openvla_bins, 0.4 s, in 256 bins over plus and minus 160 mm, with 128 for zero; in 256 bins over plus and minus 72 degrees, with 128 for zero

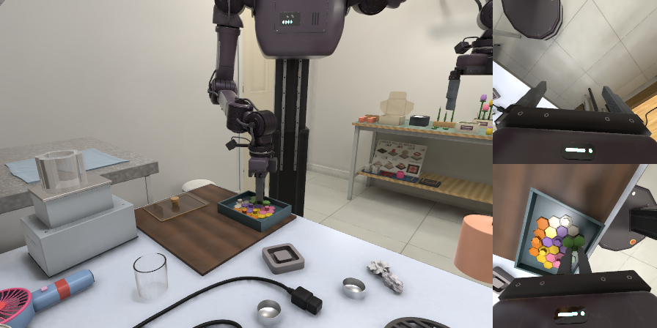R 40 91 805, 0 96 29, 23 -28 93, 11. L 579 -148 704, 0 96 29, 100 1 -5, 110. Base. Camera 370, 0 -96 -29

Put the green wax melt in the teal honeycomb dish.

128 136 131 128 128 128 0 128 128 128 128 128 128 255 128 128 128
